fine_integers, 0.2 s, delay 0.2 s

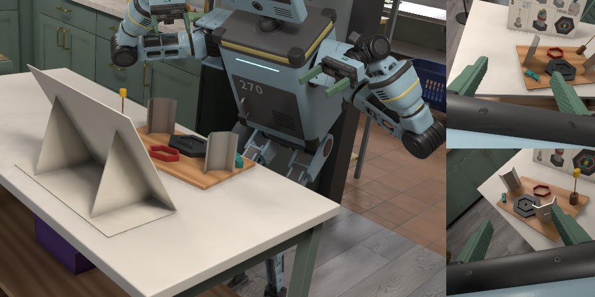R 438 -150 287, 53 72 -46, 74 -65 -16, 83. L 428 345 244, 86 -29 -43, -31 -95 3, 89. Camera 1719 972 640, -76 -52 -39, -60 79 11
43846,-15017,28719,-21331,-8501,-11877,8300,42767,34473,24415,24759,-3651,15628,8900

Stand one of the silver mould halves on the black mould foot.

46182,-13567,26556,-23573,-5853,-11533,7700,48392,34205,20370,25223,-4165,14809,8000
